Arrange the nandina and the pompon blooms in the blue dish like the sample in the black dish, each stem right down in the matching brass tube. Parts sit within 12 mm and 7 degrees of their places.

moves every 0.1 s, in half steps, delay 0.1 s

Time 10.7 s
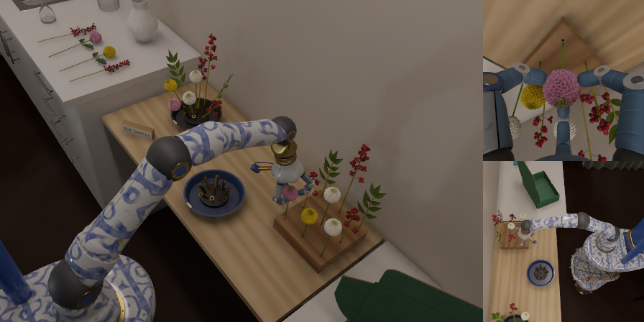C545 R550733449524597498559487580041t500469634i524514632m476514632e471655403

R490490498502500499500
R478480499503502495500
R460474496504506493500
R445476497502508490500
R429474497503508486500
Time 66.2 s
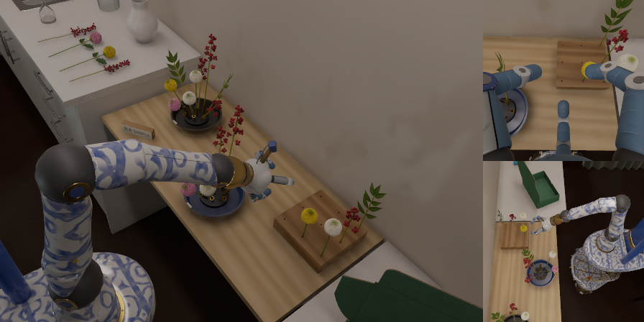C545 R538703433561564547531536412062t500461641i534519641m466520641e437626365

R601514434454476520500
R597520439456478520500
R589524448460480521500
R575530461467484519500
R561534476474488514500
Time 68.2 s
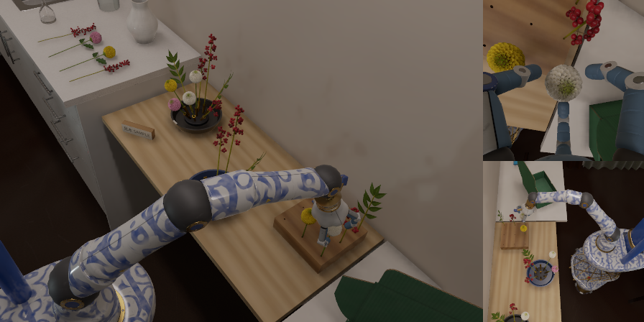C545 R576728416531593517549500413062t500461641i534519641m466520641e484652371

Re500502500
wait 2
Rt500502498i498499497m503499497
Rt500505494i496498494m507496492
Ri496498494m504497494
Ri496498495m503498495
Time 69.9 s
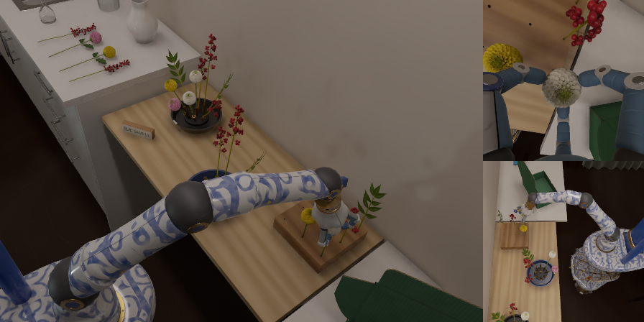C545 R576729416531593517550500413043t500468634i525514632m475514632e485653371

R500476500
R500464500
R500454500t500502500
R500450500
R500454500
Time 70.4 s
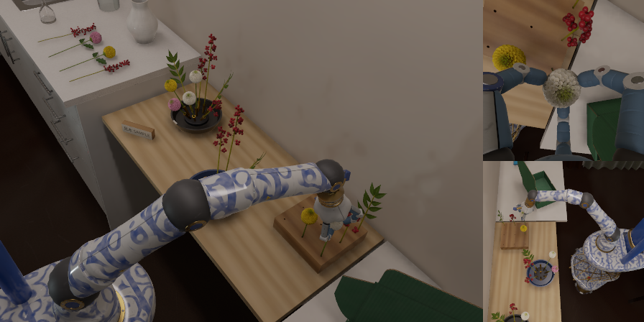C545 R576722416531593517550499413042t500469633i524514632m476514632e483652371

R500472500
R500490500
hold
hold
R490492506496502499500
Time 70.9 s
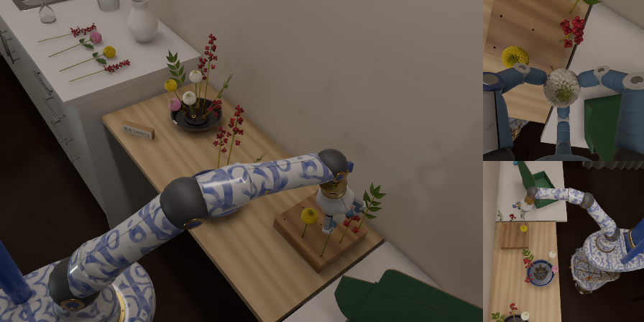C545 R576715416531593517550499413041t500469634i524514632m476514632e483651371

R479484511494502499500
R462480522490504500500t500502499
R448482528486504499500
R435484540484506500500
R421484546480508499500
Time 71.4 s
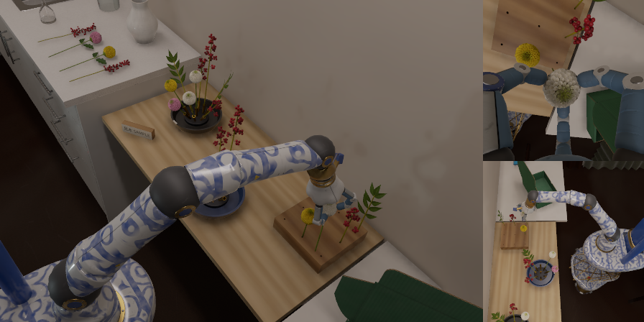C545 R569712421533594510547493412041t500469634i523514632m476513632e477646375

R411486552476508498500e454476538
R404486557476508498500
R401488560475510500500
R402488563480508499500
R404488563496502499500
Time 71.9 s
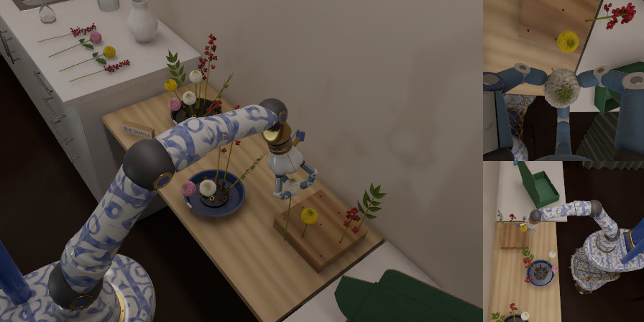C545 R544708434534593488540474412040t500469633i523514632m476513632e464640386

R405488561514496501500
R406490564524492502500
R408496566528490503500
R413502571526490502500
R416506574522492503500
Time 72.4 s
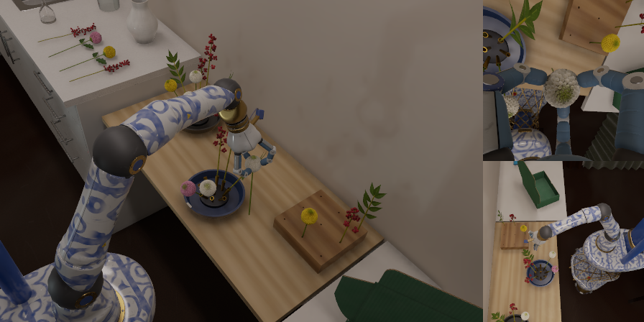C545 R518706452535594500543484411040t500469633i523513632m477513632e450634386

R425510572518494502500
R434512566516494502500m502498500
R445514557514496503500
R456516547510496502500t500502499
R469518534506498501500m502499499e506504510
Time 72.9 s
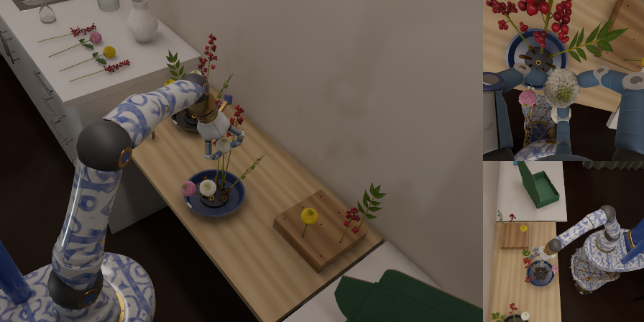C545 R498708471533593517548499413040t500469633i523513632m476513633e445633387

R480518522504498501500i498498499
R491512510
hold
R500500500502500500500
hold
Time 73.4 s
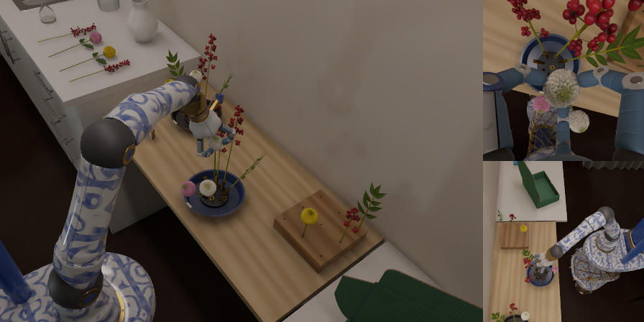C545 R493712477532592521550502413040t500469633i523513632m477513633e446633389

hold
R500502498498500500500
R501506496496500499500
R500512498496500499500
R500514500
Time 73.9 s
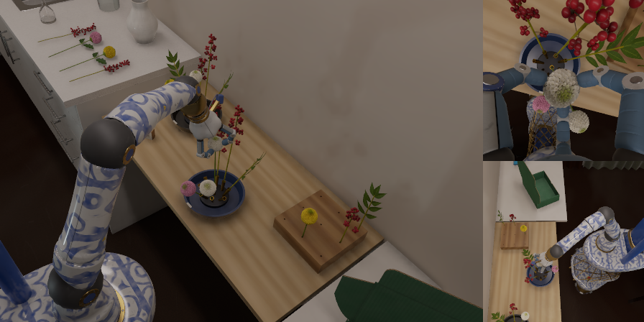C545 R493713476532593520550501413040t500469633i523513632m477513633e446634390

R500518500
R500524498
R500530498
R500534500
R500530500
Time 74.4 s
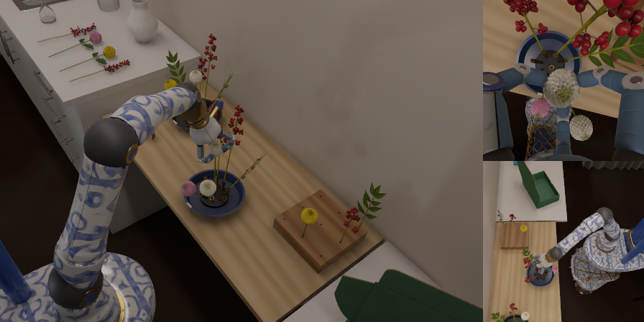C545 R493719476532593519550501413040t500469633i523513632m477513633e447634391

R500524498
R500514500
R498504500
hold
hold
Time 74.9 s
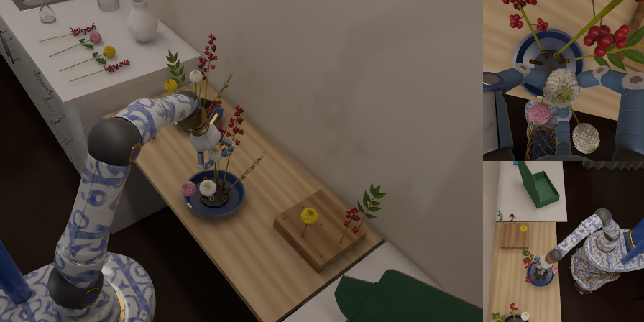C545 R493724476532593519550501413040t500469633i523513632m477513633e448635393

hold
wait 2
R500500500t500501500i499500500m501499500
R500502502t500501500i499500500m501500500
Rt500499501i501500500m499501500
R500500502t500498503i502501500m498501500
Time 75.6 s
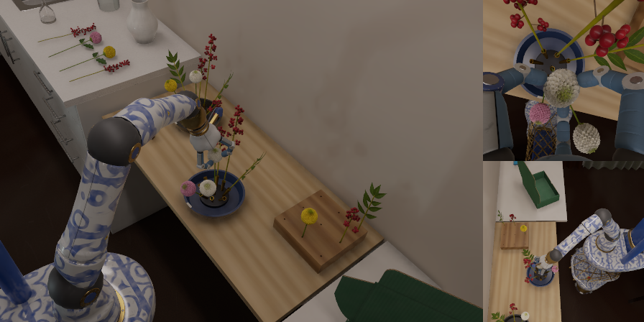C545 R493724476532593519550501413040t500469633i523514632m476513633e448635393

R501498504i503501500m497501500
R499498504t500497504i503501500m497501500
R496490501t500493508i509505508m491505508
R493480496t500494505
R489468493t500495503
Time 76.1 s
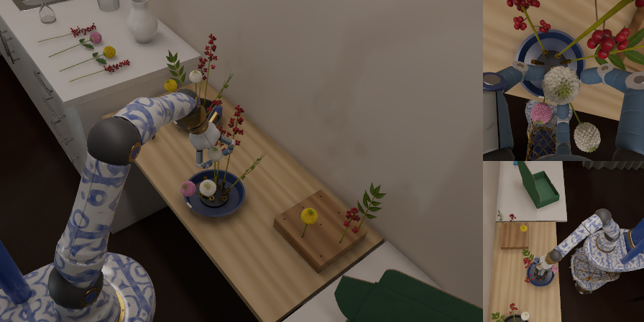C545 R493723477532593519550501413055t500463641i530517637m469517637e447635393

R487460493t500499499
R487460493
R487466493
R493480494t500500499
R499492498
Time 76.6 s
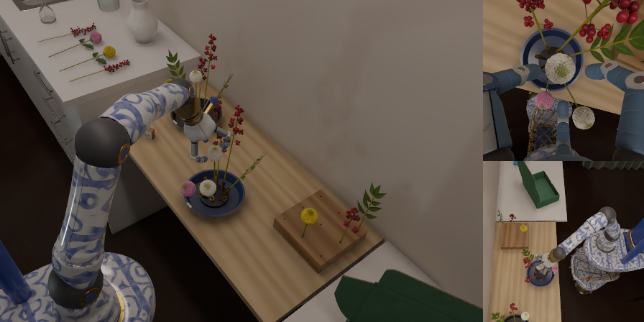C545 R489713475532593520550501413062t500461641i534519640m466519641e444633389

hold
hold
R495486497t500502498i497499497m503499497
R492470492502500500500t500506494i492496492m508496492
R496464483507502498500t500512492i489494493m511495492
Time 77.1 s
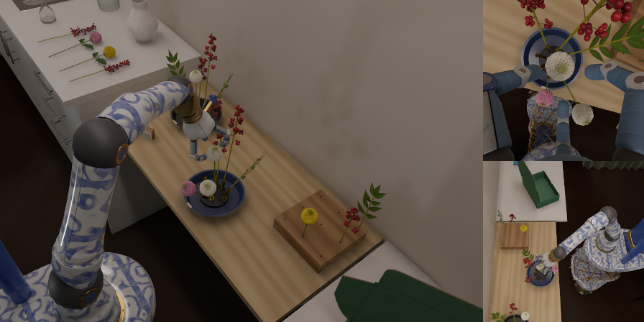C545 R489711474532593519550501413058t500462640i532518639m468518639e443632388

R507468473509504496500i490494495m510495495
R523480464512508495500i492495498m508495498
R540496456514508493500m505497500
R554512447518510492500t500503500i496498500m504497500
R566522440520512493500t500505500i497498500m504498500
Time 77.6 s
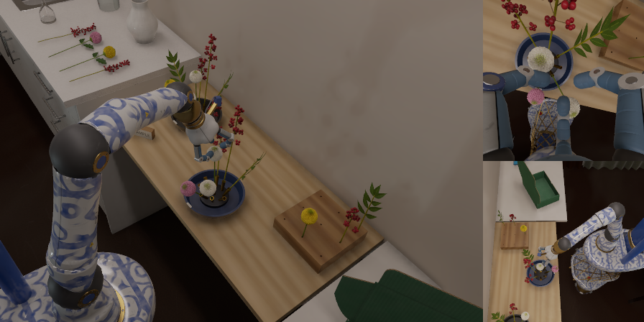C545 R495706465538588528545509411032t500473632i519511632m480511633e437628379

R578532435523512491500t500506500
R584540428524512487500
R585540422526514488500t500500499i499499499m502499499
R583536421526514488500t500501499i496498498m504498498
R574530425522512487500t500499500i500501500m501500500
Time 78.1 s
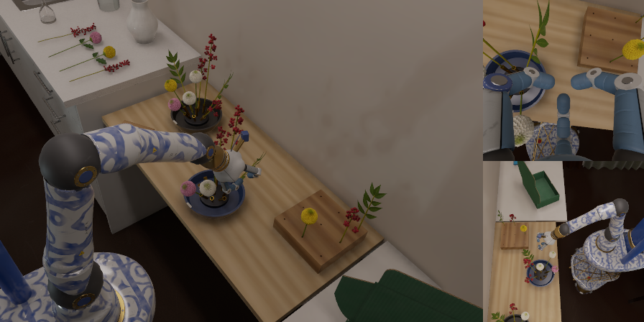C545 R517715447550576541536525410023t500479632i517509632m484509632e436626371

R566522432519512488500t500502499i498499499m502499499
R570518431522514487500t500500501i501501501m498501501
R582516425530516485500t500502501e561516451
R592514426537516484500e577524447
R601516432541516485500e594536443
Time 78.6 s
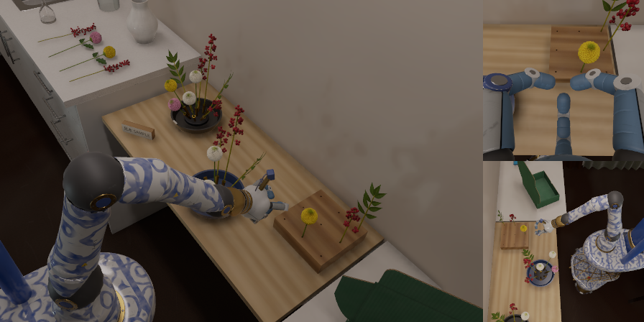C545 R539721428564558550529543414021t500480633i516509632m484509632e447629363

R605520439545516484500i501500501e608554438
R607526448549516483500
R602534461547516485500
R592542477542512488500
R576552494537508491500
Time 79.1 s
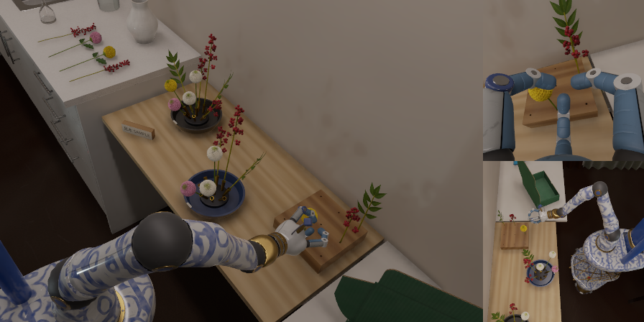C545 R567727415577526558525572435021t500481633i517509633m484509632e475645346

R562562509532506494500
R548568522526504494500
R537566534519500497500
R526558535515500499500
R521542532511500498500
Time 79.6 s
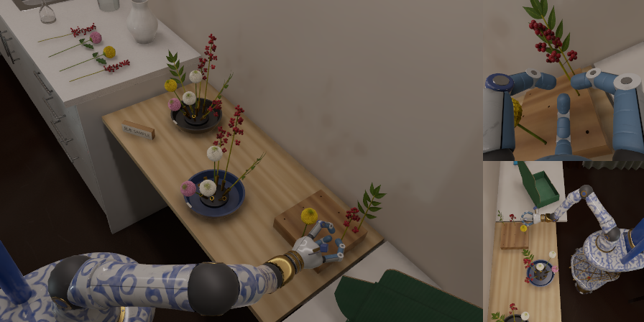C545 R581742419580507560527585455022t500481633i517509633m484509632e496673341

R515524524506500499500
R507510512
R501502504500500500500
hold
hold
R512502509
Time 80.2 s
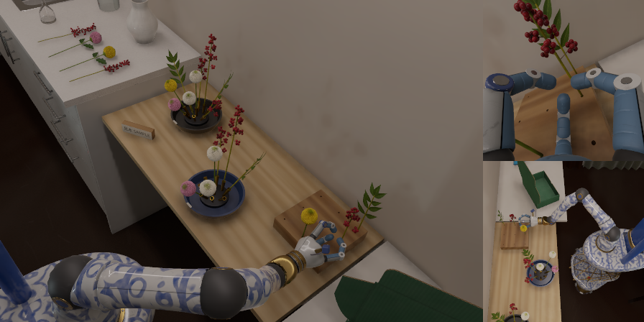C545 R584747423580504560527587458022t500481633i517509633m484509632e501683343

R524502518
R531502524502498500500
R529502524e508514525
R525500516e505506522
R516500512e503504513
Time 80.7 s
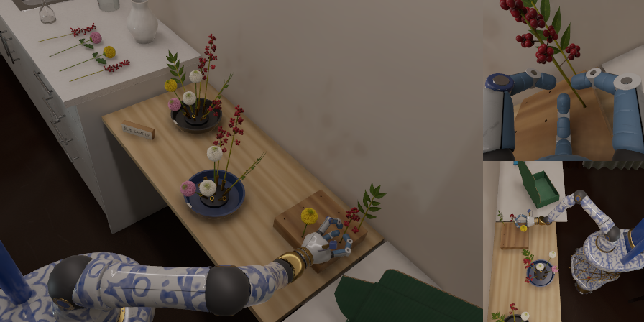C545 R590747428579503561528587459022t500481633i517509633m484509632e503686347

R509498506e501504504
R501500502
hold
hold
Rt500503500i497499500m502499500
R502498499t500505500i495498500m504498500
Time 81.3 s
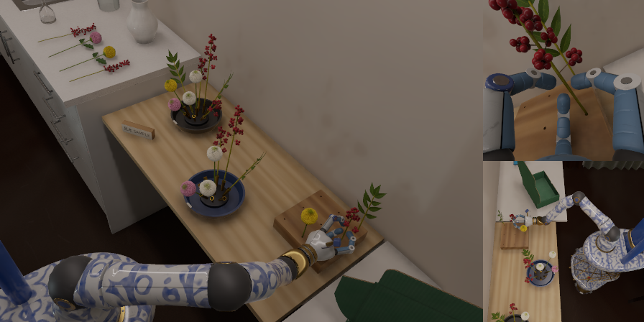C545 R592747430579503561528587459021t500481633i517509633m484509632e503687349

Rt500505500
Rt500504500i495497500m504497500
Rt500504500i496497500m504497500
Rt500504500i495497500m504497500
Rt500505500i495497500m504498500
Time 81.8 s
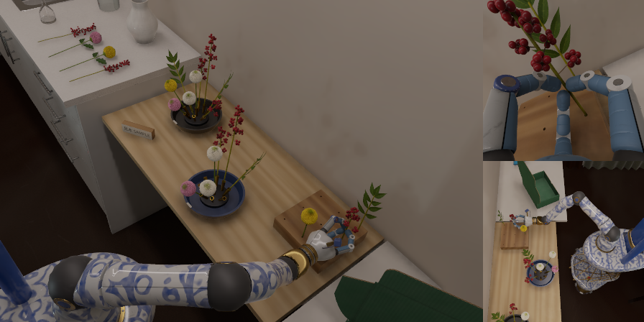C545 R592747430579504561528587459007t500488633i510506633m490506632e503687349

Rt500505500i500500499m504498500
Rt500506500m505498500
Rt500505499m505498500
Rt500502498i495497498m502499498
Rt500503496i492495495m504497495
Ri492495496m503498496
Rt500502497i494496496
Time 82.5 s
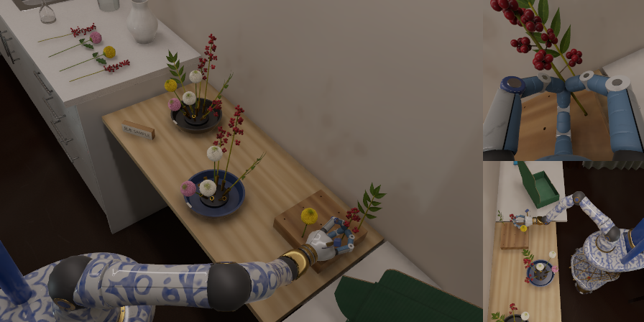C545 R592747430579504561528587459001t500493633i509505633m493504632e503687349

R500498500t500502498
R500496500
R500486500
R500476500
R500464500
R500454500
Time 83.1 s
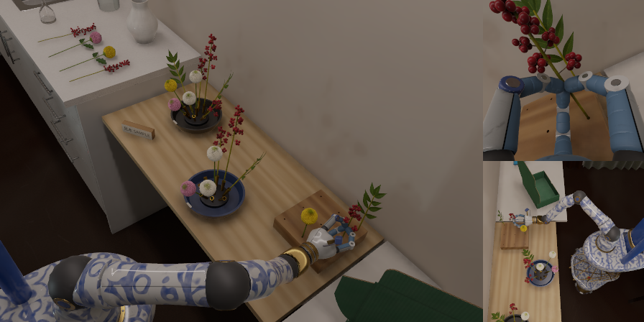C545 R592743430579504561528587459001t500493632i509505633m493503632e502685349

R500450500t500503498
R500454502i494497497
R500472502
R500490500
hold
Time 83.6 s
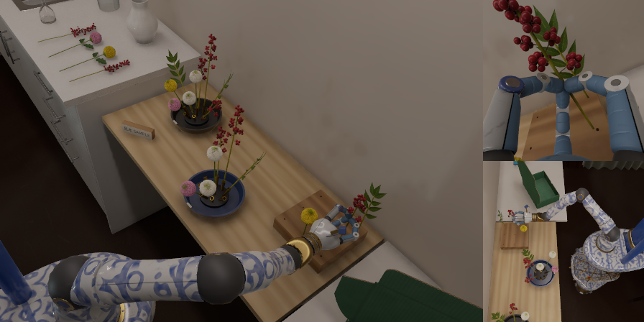C545 R592733430579504561528587459001t500492633i509505633m493503632e499677348

hold
R500486500
R498470501
R493454502501498502500
R488442505505498503500
R476442513508500502500
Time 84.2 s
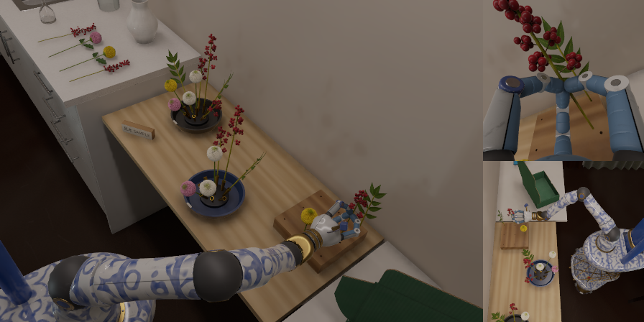C545 R592727430579504562527587460001t500492633i509505633m493503632e497673347

R464446522512500503500
R447456532514500503500
R430466541517502504500e481462520
R415478545520504503500
R404492547520502501500
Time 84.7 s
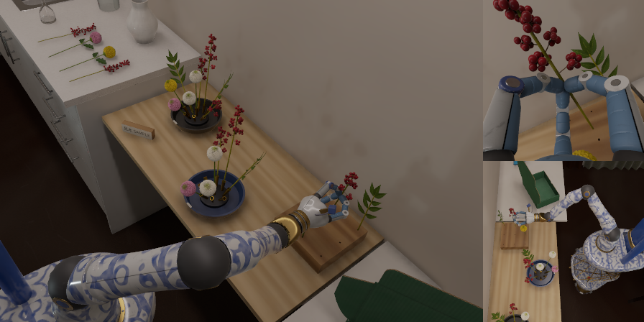C545 R579714437579499561524592470001t500492633i509505633m493503632e491662349

R403508534523498499500
R404522522523492499500
R400536513524484502500
R393544509524476502500
R388548510526470502500e532562485
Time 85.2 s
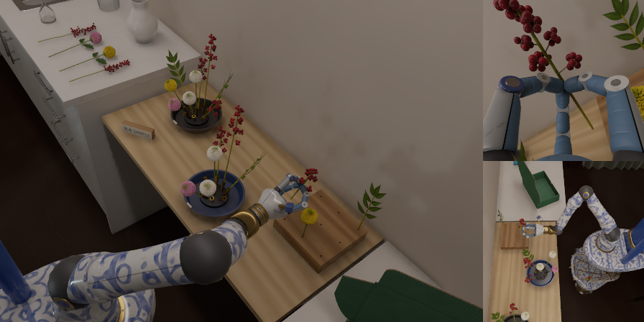C545 R553717444576488564523597491001t500492633i509505633m493503632e493665350

R390546512526466502500e533570492
R397544518524466502500e532574497
R405542518522468501500e530574505
R417538519518472500500
R432532518516476502500
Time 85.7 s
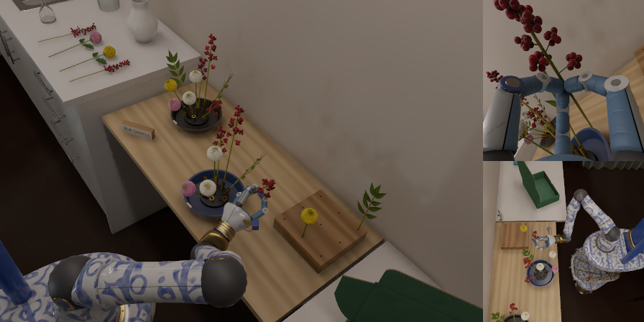C545 R524729448557474578519596518001t500492633i509505633m493503632e502682349

R453528515512482501500
R468524513508488500500
R484514508
R495504503
hold
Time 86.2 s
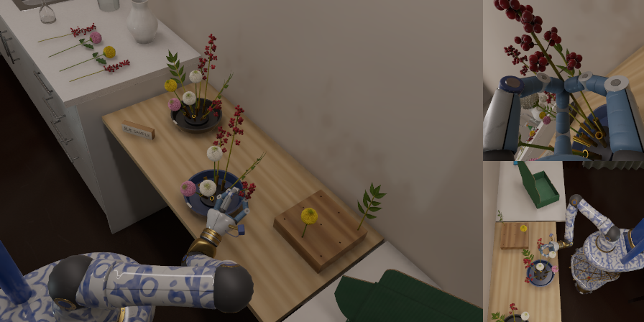C545 R512735452546467582515594530001t500492633i509505633m493503632e505694352

hold
R500506500496498499500
R500514500494498499500
R499516504
R494516507
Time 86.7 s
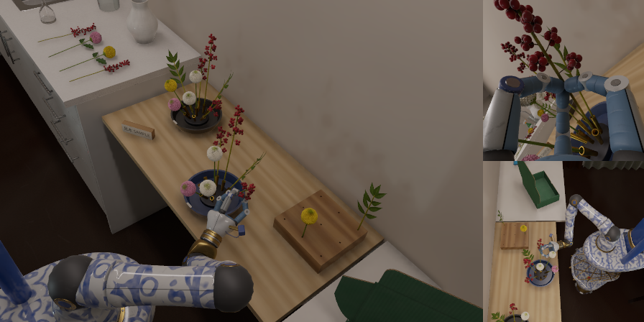C545 R512737452545469584515595527001t500492633i509505633m493503632e505694352

R491518510
R491520512
R490526514
R490528514501500502500
R491526512
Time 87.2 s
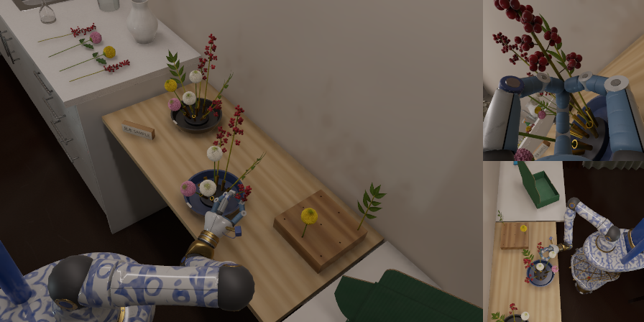C545 R509744455545469584515595528001t500492633i509505633m493503632e506700355

R491522510501500502500
hold
R498504501
hold
hold
hold
